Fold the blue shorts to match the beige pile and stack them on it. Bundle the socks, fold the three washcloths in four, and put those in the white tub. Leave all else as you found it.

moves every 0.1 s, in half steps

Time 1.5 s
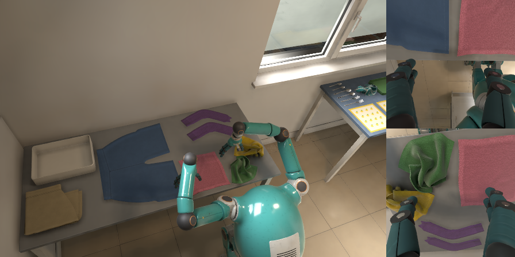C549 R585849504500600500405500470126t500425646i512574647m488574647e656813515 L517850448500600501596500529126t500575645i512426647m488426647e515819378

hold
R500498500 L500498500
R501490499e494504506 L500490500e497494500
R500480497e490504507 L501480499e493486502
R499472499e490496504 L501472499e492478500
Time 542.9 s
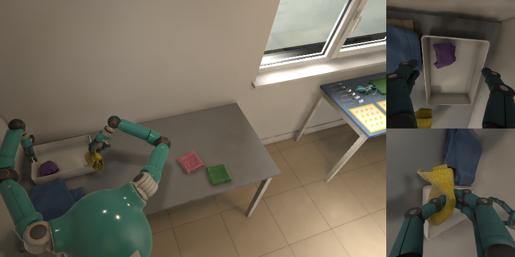C549 R377834482445575463438433458007t500485645i512510647m488509646e478817488 L291836481497600506463493593122t500570646i512431646m488430646e309783405

hold
R492500505500502500500
R481500512500504500500
R470500519500506500500
R461500523500510500500
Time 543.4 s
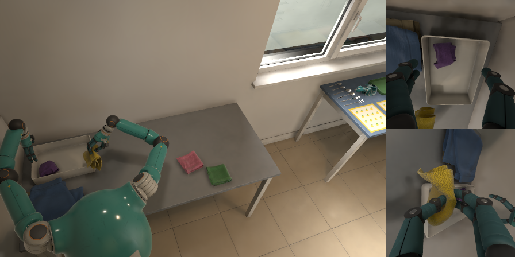C549 R373834484444575464437433460007t500485645i512510647m488509646e475817489 L291836481497600506463493593122t500570646i512431646m488430646e309783405

R451500527502512501500
R447502529502514501500
R446502528500514500500
R444502527500514500500
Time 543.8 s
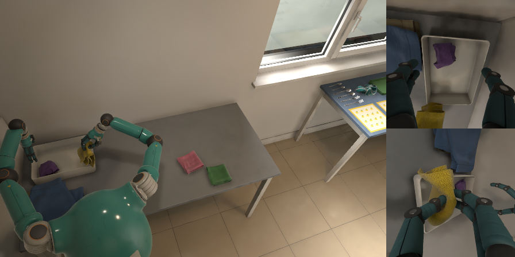C549 R362834490441575469433433466007t500485645i512510647m488509646e465816490 L291836481497600506463493593122t500570646i512431646m488430646e309783405

R442502526502516501500
R442502523502516501500
R441502521502514501500
R440504518502510501500
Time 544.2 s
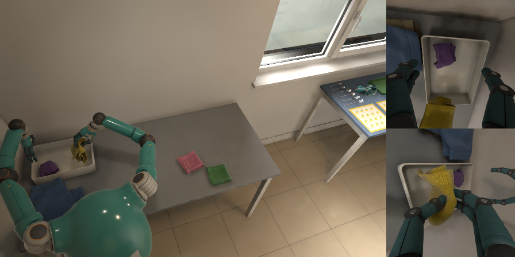C549 R351834495438574475431433473007t500485645i512510647m488509646e454815490 L291836481497600506463493593122t500570646i512431646m488430646e309783405

R440510515
R438514514
R441520513500502500500
R443522510
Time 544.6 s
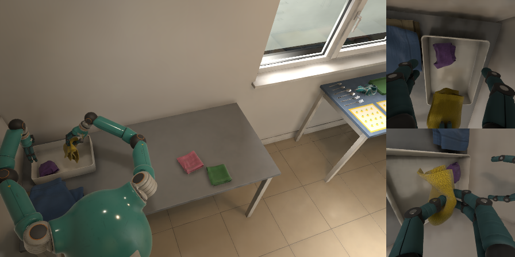C549 R336838498437575477430433475007t500485645i512510647m488509646e441815488 L291836481497600506463493593122t500570646i512431646m488430646e309783405

R445526506
R445532506
R450538505
R454540503
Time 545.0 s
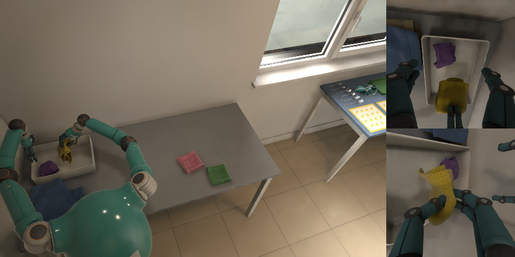C549 R324845499437575477430433475007t500485645i512510647m488509646e429815483 L291836481497600506463493593122t500570646i512431646m488430646e309783405

R462542501
R472544500
R481538500
R486530501
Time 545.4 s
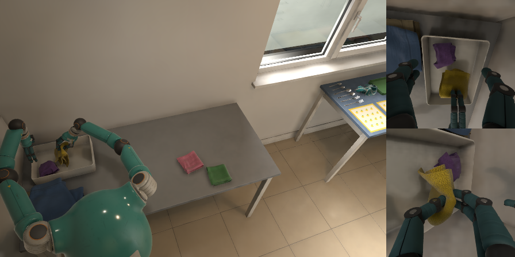C549 R318854499437574477430433475007t500485645i512510647m488509646e421817479 L291836481497600506463493593122t500570646i512431646m488430646e309783405

R493518500
R497506501
Rm500488495
hold
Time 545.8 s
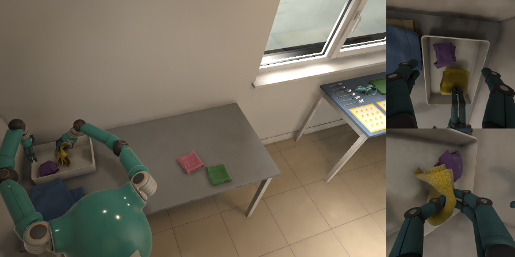C549 R317856500437574478430433475007t500485645i512510647m488509646e420817478 L291836481497600506463493593122t500570646i512431646m488430646e309783405

hold
hold
R500500500
hold
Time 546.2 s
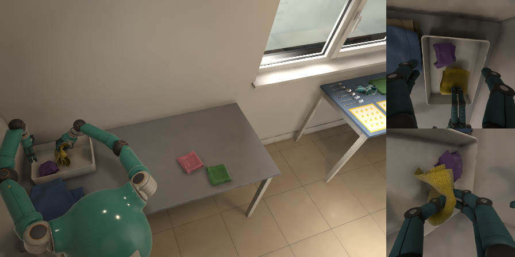C549 R317856500437574478430433475007t500485645i512510647m488509647e420817478 L291836481497600506463493593122t500570646i512431646m488430646e309783405

hold
hold
hold
hold
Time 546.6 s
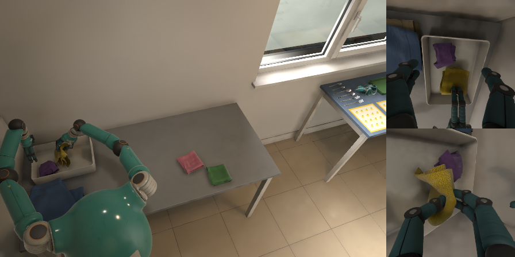C549 R317856499437574478430433475007t500485645i512510647m488509647e420817478 L291836481497600506463493593122t500570646i512431646m488430646e309783405

hold
hold
R495496501500504500500
R491494504499506502500
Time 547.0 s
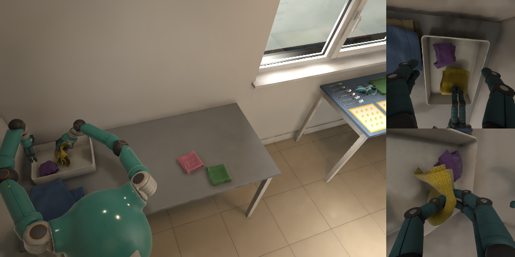C549 R316856500437574478430433476007t500485645i512510647m488509647e420817478 L291836481497600506463493593122t500570646i512431646m488430646e309783405

R485492505499508502500
R480490509501510503500
R475490511501514503500
R475496511500518504500
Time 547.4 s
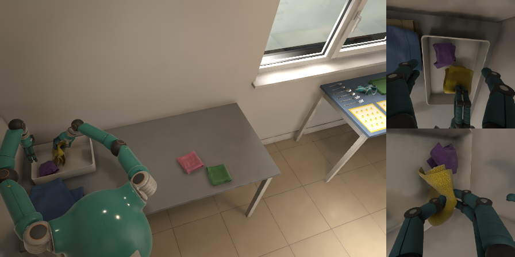C549 R312854501434573483429432481007t500485645i512510647m488509647e417815476 L291836481497600506463493593122t500570646i512431646m488430646e309783405

R479502511500518504500
R486510512499516502500
R491520511499510502500
R495526509499506502500
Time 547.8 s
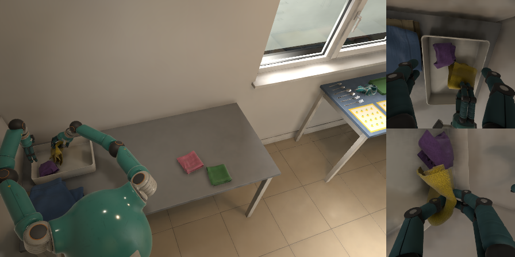C549 R309856504431572490429431489007t500485645i512510647m488509647e415816475 L291836481497600506463493593122t500570646i512431646m488430646e309783405

R505528508500502500500
R513522505
R524516507e524510514
R528510508500498500500e529508518
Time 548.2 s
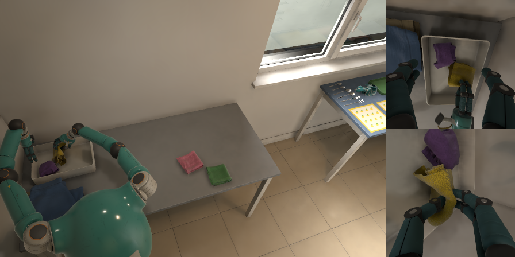C549 R311861505431572490429431490007t500485645i512510647m488509647e417819476 L291836481497600506463493593122t500570646i512431646m488430646e309783405

R530510509500496500500e527508514
R528514508499494497500e523510512
R528510508500494496500e517506510
R528514508500494493500e512504507
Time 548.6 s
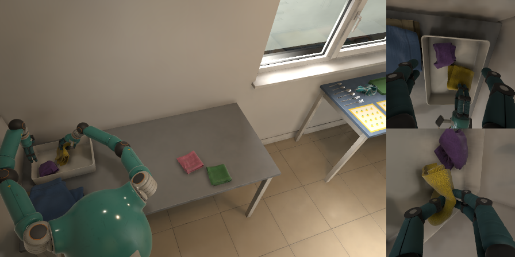C549 R317864507433573488428432487007t500485645i512510647m488509647e422821478 L291836481497600506463493593122t500570646i512431646m488430646e309784405

R525510508501494494500
R526514507501494491500
R525514506501494491500
R522510506501494494500
